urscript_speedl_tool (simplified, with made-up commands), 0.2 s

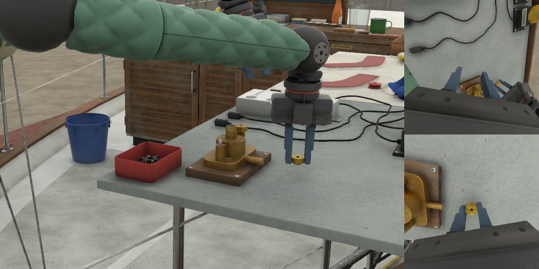R 191 380 1103, 0 100 0, 100 0 -5, 25. L 128 260 1338, 33 93 -15, 56 -32 -77, 44. Camera 424, 0 29 96, 100 -2 0

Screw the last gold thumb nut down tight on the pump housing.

right: speedl(in_tool([-0.006, -0.026, -0.170, -0.01, -0.01, -1.76]), a=5)
right: rq_move(254)
left: speedl(in_tool([0.000, 0.000, 0.000, 0.00, 0.00, 0.00]), a=5)
left: rq_move(152)
